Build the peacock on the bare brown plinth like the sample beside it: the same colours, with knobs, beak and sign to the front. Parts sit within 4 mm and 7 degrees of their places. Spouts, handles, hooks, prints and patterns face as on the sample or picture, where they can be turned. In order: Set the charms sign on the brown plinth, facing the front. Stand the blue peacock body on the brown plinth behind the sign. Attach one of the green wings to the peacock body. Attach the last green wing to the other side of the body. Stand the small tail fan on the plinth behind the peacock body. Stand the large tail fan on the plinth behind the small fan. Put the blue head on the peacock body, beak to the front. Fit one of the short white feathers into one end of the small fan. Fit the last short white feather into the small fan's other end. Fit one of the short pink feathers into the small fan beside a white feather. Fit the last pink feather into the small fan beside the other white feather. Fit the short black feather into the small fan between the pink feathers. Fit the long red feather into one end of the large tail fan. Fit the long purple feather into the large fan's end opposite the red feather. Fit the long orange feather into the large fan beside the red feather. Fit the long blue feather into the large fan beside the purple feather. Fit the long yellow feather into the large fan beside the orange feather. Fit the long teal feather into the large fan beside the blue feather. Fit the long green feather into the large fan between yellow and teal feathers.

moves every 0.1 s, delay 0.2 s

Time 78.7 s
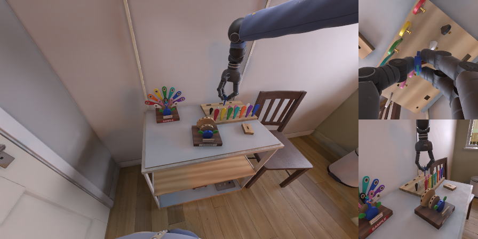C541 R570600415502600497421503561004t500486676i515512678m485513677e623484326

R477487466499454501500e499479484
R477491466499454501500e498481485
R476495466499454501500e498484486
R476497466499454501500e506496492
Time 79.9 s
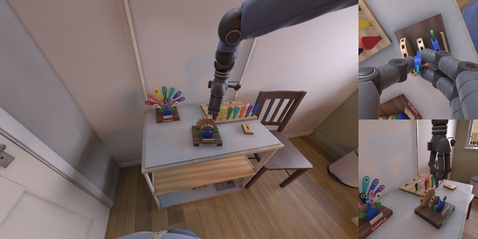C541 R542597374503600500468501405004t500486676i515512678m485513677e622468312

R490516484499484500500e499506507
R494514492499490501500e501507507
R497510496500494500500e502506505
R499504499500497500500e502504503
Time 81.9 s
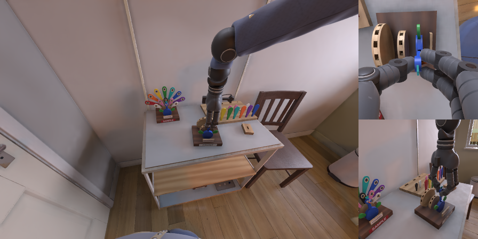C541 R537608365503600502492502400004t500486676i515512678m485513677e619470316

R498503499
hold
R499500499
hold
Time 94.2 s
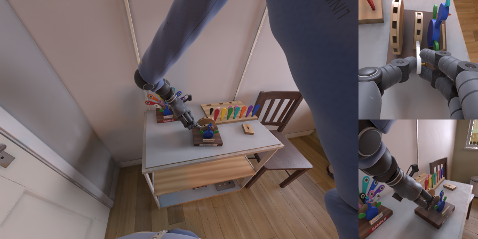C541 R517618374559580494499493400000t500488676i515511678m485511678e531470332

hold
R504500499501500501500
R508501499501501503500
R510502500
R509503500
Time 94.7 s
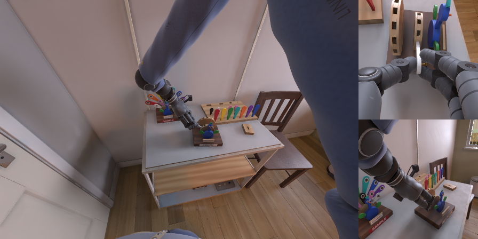C541 R519618374559581494499494400000t500488676i515511678m485511678e535470333

R505502499
hold
hold
hold
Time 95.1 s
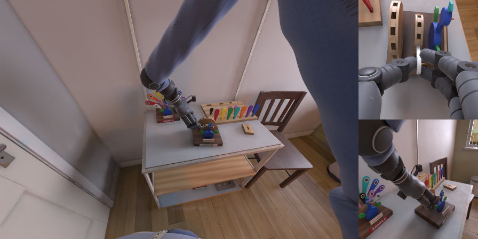C541 R521619374557582494499493400000t500488676i515511678m485511678e537470333

R500499499t500507497i500494498m500494498
Rt500499500i500499500m500499500
R499499499t500499500i500501500m500501500
Rt500498500i500503500m500503500
Rt500497500i500504500m500504500
R499497499t500497500i500504500m500504500
R495493500t500497500
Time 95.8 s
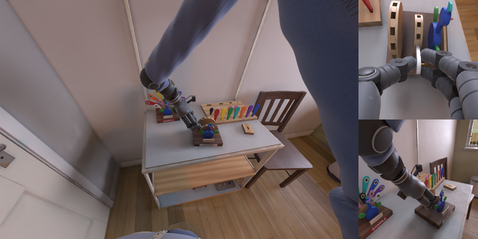C541 R521619374557582494499494400004t500486676i515513678m485513678e537470333

R491487501t500498500i500502500m500502500e493494494
R487478503503504501500t500498500e494490491
R487472507506509502500m500501500
R500474517512519503500
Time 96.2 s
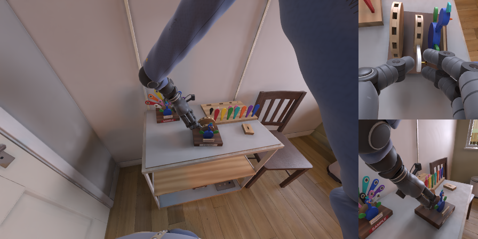C541 R519616374557582494498494400012t500482676i515517678m485517678e535467331

R516481528518528505500
R528489532521535506500
R530493531521538506500e552508510
R528496526520539505500e550511509
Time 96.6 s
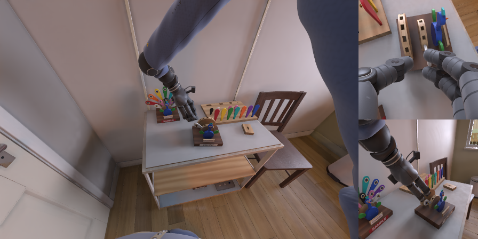C541 R521607383550586494467512406014t500481676i515517678m485517678e550466332

R526497524519539505500e550513508
R526498523518540506500e551515508
R526499523517541506500e550517507
R525500522515542505500e547519506
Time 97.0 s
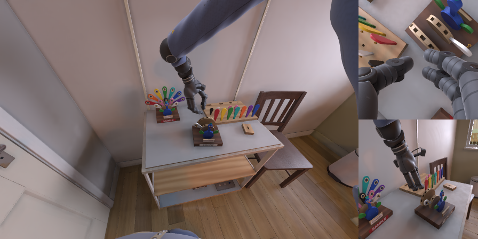C541 R530606393541591493426528439014t500481676i515517678m485517678e565469334

R524500521514542505500e545521505
R524500521513542505500e544522504
R525501521512542506500e543523503
R526502522510543506500e541525503
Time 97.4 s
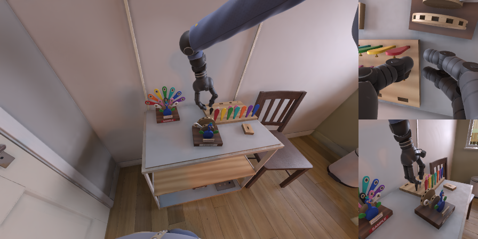C541 R542606404527596492404528506014t500481676i515517678m485517678e589477336

R527503522508543506500e538526503
R526504523507542505500e534527504
R526506522505540505500e531528504
R525508521504536504500e527528504
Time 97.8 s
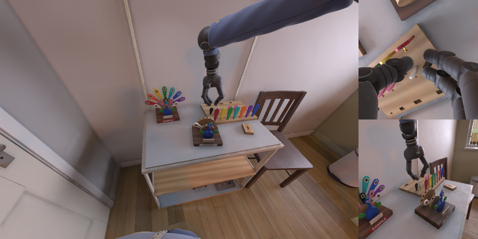C541 R553608414514599492425516564014t500481676i515517678m485517678e605487337

R522511518503531504500e523527504
R517514514502525503500e518525504
R512515509501519502500e514523504
R506514504501513501500e509518504
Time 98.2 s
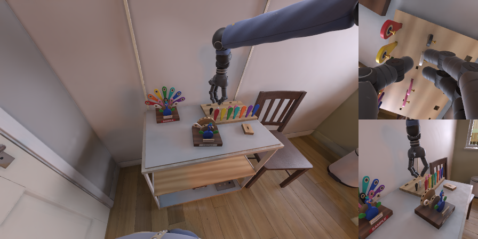C541 R563613422504600491464509593014t500481676i515517678m485517678e615497338

R502509501501508501500
R499504499
hold
R499499499500500500500
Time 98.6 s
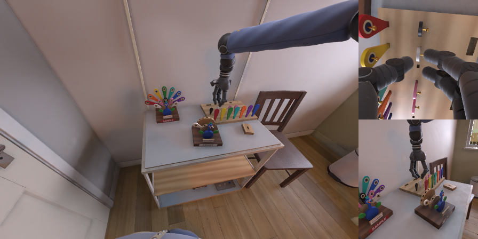C541 R565618424501600492481508598014t500481676i515517678m485517678e618502339

hold
R499500499
R498505499
R498511499
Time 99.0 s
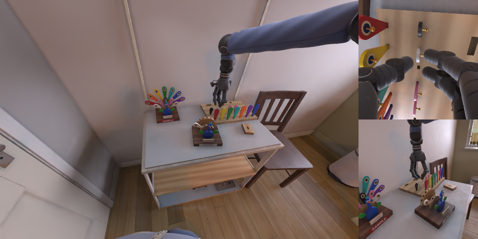C541 R565618424500600492481508598014t500481676i515517678m485517678e618502339

R499516499
R499516498
R499514497
R499509498t500504500i500496500m500496500
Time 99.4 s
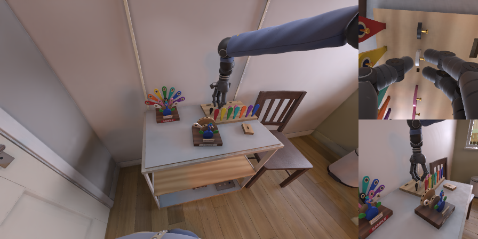C541 R565623424500600492481508598014t500481676i515517678m485517678e618505340

R500503499502500500500i500495500m500495500
R500500499503500500500t500505500i500495500m500495500
R499498498504500501500t500505500i500495500m500495500
R498498498505500501500t500505500i500495500m500495500
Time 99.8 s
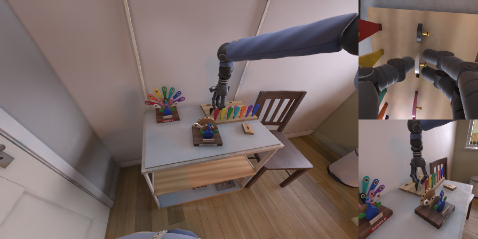C541 R565627424500600493481507598007t500485676i515514678m485514678e621507340

Rt500501500i500499500m500499500
Rt500506497i500495497m500495497
Rt500512494i500491495m500491495
Rt500515492i500488494m500488494
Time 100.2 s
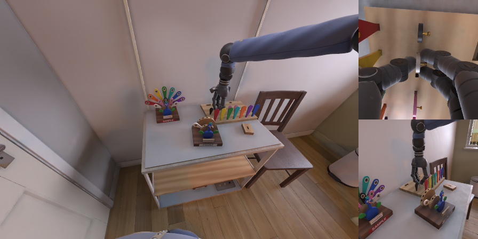C541 R565627424500600498481502598003t500486677i515512679m485512679e624508338

R499497499t500514493i500489495e499499500
R500492499i500489495e499496499
R499486499e499494498
R499480499500498501500e500493497
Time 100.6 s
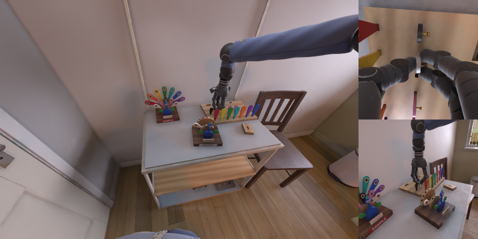C541 R565627423499600498481502598000t500488676i515511678m485511678e624506337

R499475498500493502500e502491494
R501468497501484506500e509487488
R501463494502475509500
R502463489503469512500
